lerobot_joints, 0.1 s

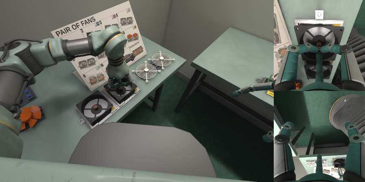R joints 110 80 -91 137 -117 125 91, 297 -356 195, 0 0 -100, -24 97 0, 142, tips 0 -82 147, 71 41 147, -71 41 147. L joints 78 31 -83 107 -138 115 -62, 468 116 55, 1 0 -100, -16 -99 0, 7, tips 0 11 132, 11 -6 132, -10 -6 132. Torso joints 318. Base. Camera 97 4 542, 57 5 -82, 8 -100 0
{"right_j1.pos": 110.4, "right_j2.pos": 80.3, "right_j3.pos": -90.8, "right_j4.pos": 137.3, "right_j5.pos": -117.4, "right_j6.pos": 124.9, "right_j7.pos": 90.9, "right_grip.pos": 100, "right_thumb_x.pos": 0.0, "right_thumb_y.pos": -81.8, "right_thumb_z.pos": 146.7, "right_index_x.pos": 70.7, "right_index_y.pos": 40.8, "right_index_z.pos": 146.7, "right_middle_x.pos": -70.7, "right_middle_y.pos": 40.8, "right_middle_z.pos": 146.7, "left_j1.pos": 78.4, "left_j2.pos": 30.7, "left_j3.pos": -83.1, "left_j4.pos": 106.9, "left_j5.pos": -137.8, "left_j6.pos": 114.7, "left_j7.pos": -61.8, "left_grip.pos": 5, "left_thumb_x.pos": 0.0, "left_thumb_y.pos": 11.2, "left_thumb_z.pos": 132.2, "left_index_x.pos": 10.6, "left_index_y.pos": -5.6, "left_index_z.pos": 132.0, "left_middle_x.pos": -9.8, "left_middle_y.pos": -5.6, "left_middle_z.pos": 132.2, "t1.pos": 318.3, "forward.pos": 0.0, "left.pos": 0.0, "turn_left.pos": 0.0}

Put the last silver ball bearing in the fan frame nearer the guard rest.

{"right_j1.pos": 110.4, "right_j2.pos": 80.3, "right_j3.pos": -90.8, "right_j4.pos": 137.3, "right_j5.pos": -117.4, "right_j6.pos": 124.9, "right_j7.pos": 90.9, "right_grip.pos": 100, "right_thumb_x.pos": 0.0, "right_thumb_y.pos": -81.8, "right_thumb_z.pos": 146.7, "right_index_x.pos": 70.7, "right_index_y.pos": 40.8, "right_index_z.pos": 146.8, "right_middle_x.pos": -70.7, "right_middle_y.pos": 40.8, "right_middle_z.pos": 146.8, "left_j1.pos": 78.0, "left_j2.pos": 30.7, "left_j3.pos": -83.2, "left_j4.pos": 106.8, "left_j5.pos": -138.0, "left_j6.pos": 114.4, "left_j7.pos": -61.8, "left_grip.pos": 0, "left_thumb_x.pos": 0.0, "left_thumb_y.pos": 5.2, "left_thumb_z.pos": 128.0, "left_index_x.pos": 2.7, "left_index_y.pos": -1.0, "left_index_z.pos": 126.0, "left_middle_x.pos": -2.2, "left_middle_y.pos": -0.7, "left_middle_z.pos": 126.5, "t1.pos": 318.4, "forward.pos": 0.1, "left.pos": 0.0, "turn_left.pos": 0.0}
